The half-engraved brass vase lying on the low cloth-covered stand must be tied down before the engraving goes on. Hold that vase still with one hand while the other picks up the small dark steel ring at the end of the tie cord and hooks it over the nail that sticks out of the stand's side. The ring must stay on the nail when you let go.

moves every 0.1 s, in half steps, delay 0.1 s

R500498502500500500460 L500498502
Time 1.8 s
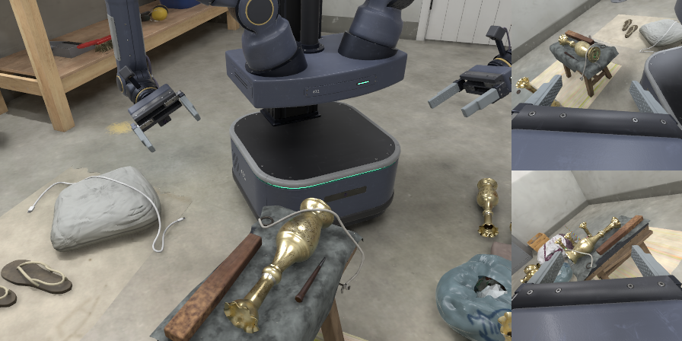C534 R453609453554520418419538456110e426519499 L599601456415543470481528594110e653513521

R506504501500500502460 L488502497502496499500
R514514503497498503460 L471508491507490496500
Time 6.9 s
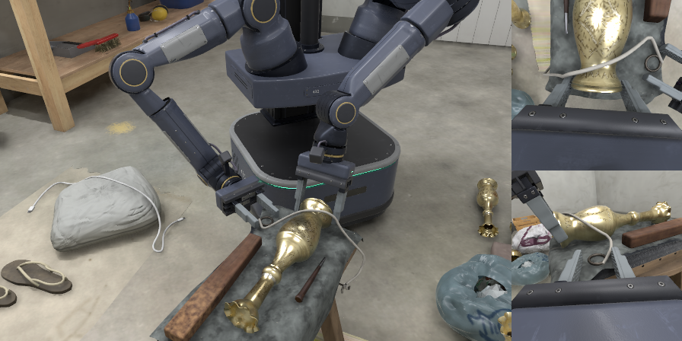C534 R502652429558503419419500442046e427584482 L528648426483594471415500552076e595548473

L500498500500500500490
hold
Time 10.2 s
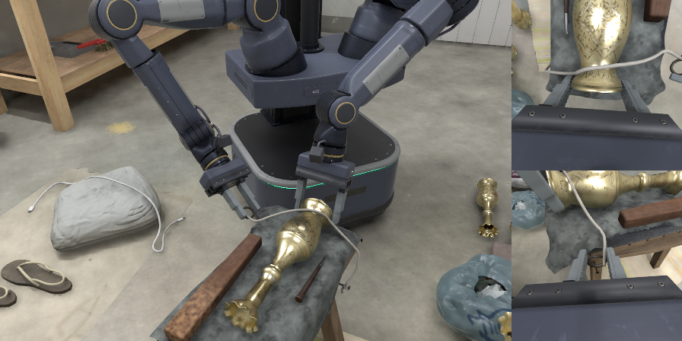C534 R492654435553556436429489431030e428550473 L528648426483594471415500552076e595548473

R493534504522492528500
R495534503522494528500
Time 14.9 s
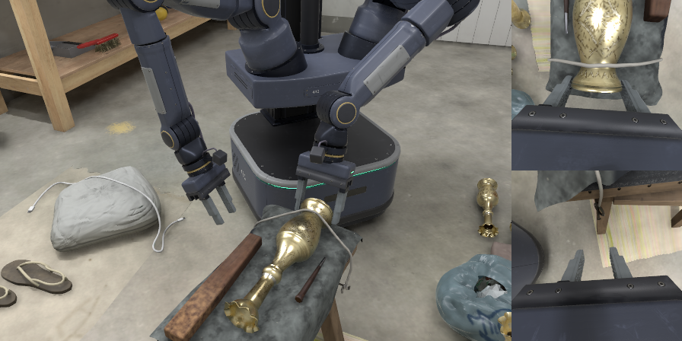C534 R477664446540588476448500415041e444534461 L528648426482594471415500552076e595548473

hold
hold
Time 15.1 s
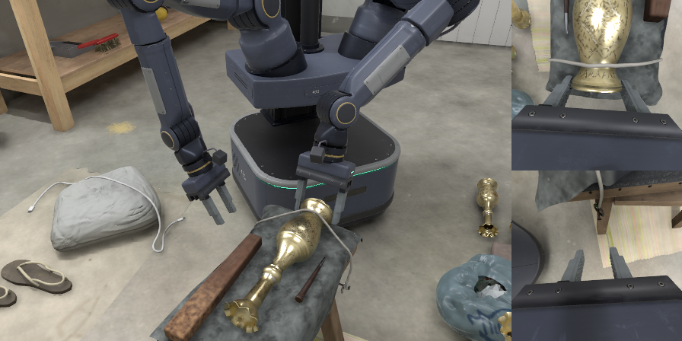C534 R478664446540588476448500415041e444534461 L528648426482594471415500552076e595548473

hold
L500498502500500500524
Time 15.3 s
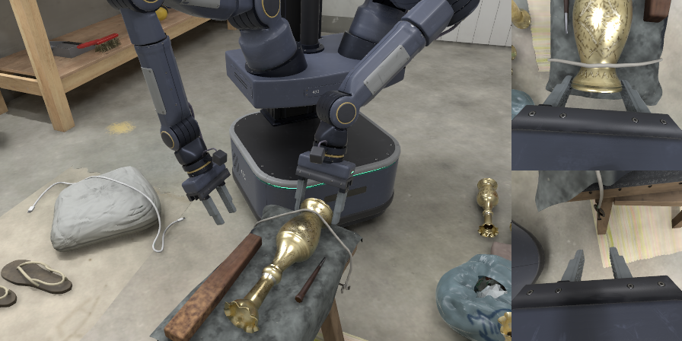C534 R478664446540588476448500415041e444534461 L528648426482594471415500552076e595548473

hold
R500498502
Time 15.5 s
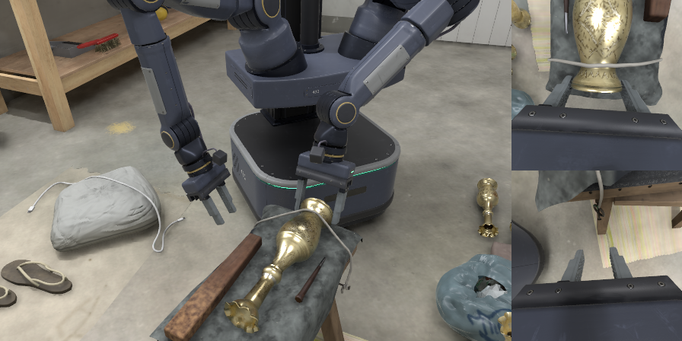C534 R478664446540588476448500415041e444534461 L528648426482594471415500552078e595548473

hold
hold
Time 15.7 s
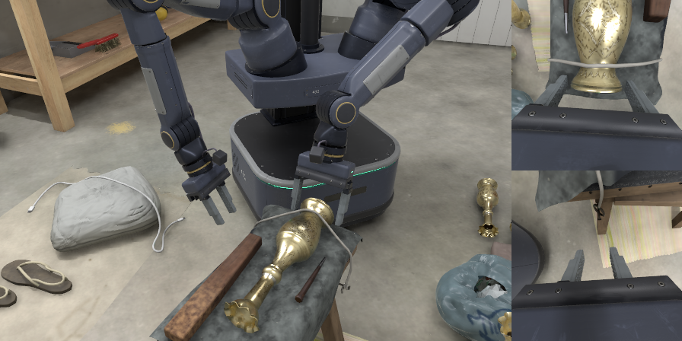C534 R477664446540588476448500415041e444534461 L528648426482594471415500552100e595548473

hold
L502496500
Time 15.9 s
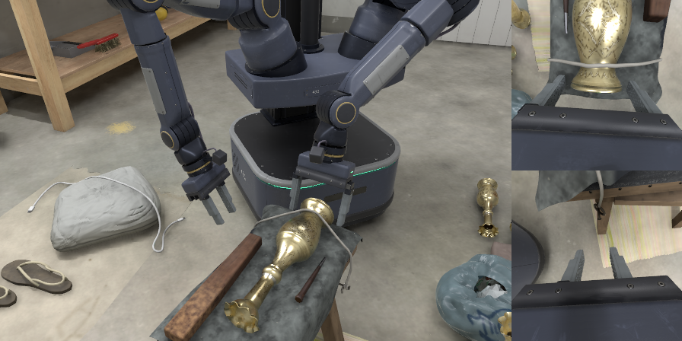C534 R477664446540588476448500415041e444534461 L528648426482594471415500552100e595548473

L505480505
L507460512
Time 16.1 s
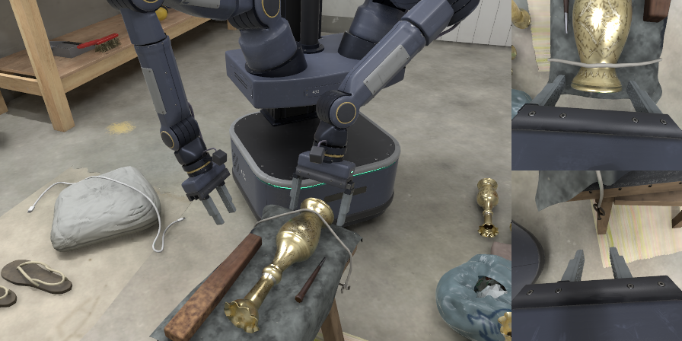C534 R477664446540588476448500415041e444534461 L528647426482594471415500552100e596547473

L510436517
L513422522
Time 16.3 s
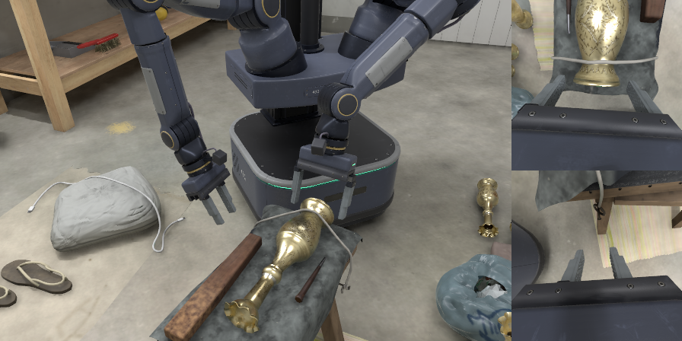C534 R477664446540588476448500415041e444534461 L529641428482594471415500552100e598542474

L515416522
L513414522
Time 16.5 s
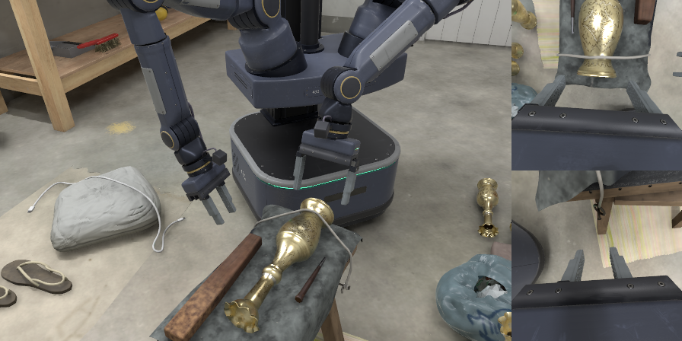C534 R477664446540588476448500415041e444534461 L530634430482594471415500552100e599538475

L510424519
L507442514
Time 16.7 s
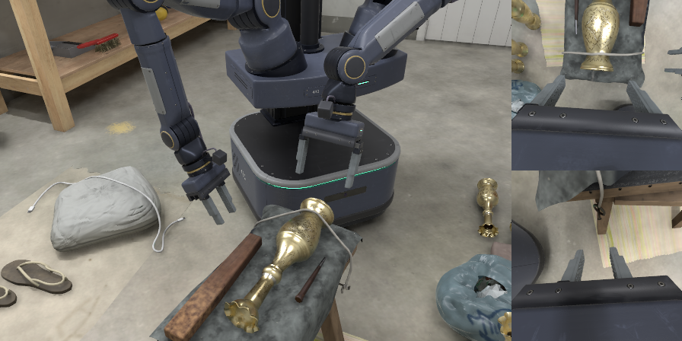C534 R477664446540588476448500415041e444534461 L532624432482594471415500552100e604529478

L506466510
hold
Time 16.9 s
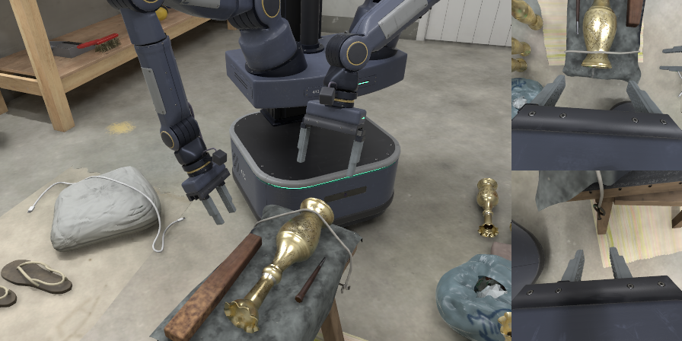C534 R477664446540588476448500415041e444534461 L532620433482594471415500552100e605527480

L500498502
hold
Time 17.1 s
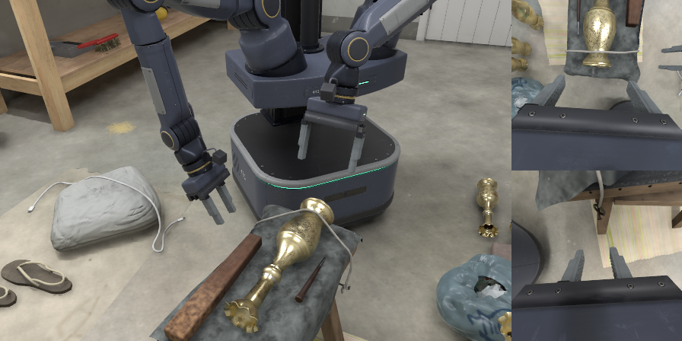C534 R477664446540588476448500415041e444534461 L532620433482594471415500552100e605527480

hold
hold
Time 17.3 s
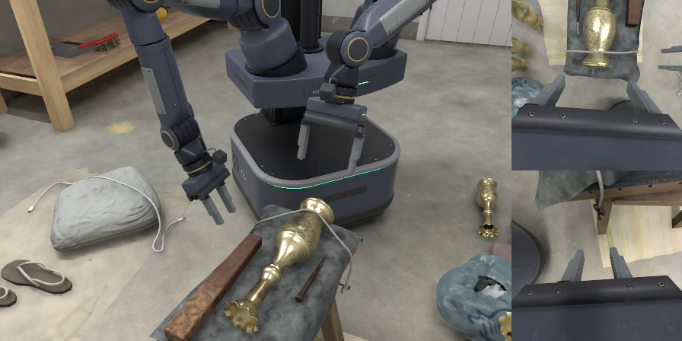C534 R477664446540588476448500415041e444534461 L532620433482594471415500552100e605527480

hold
hold
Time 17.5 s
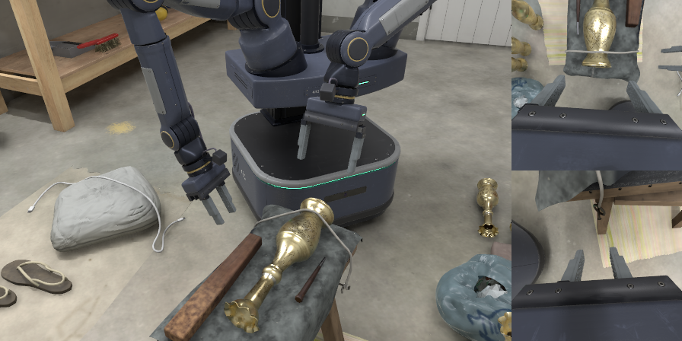C534 R477664446540588476448500415041e444534461 L532620433482594471415500552100e605527480

hold
hold
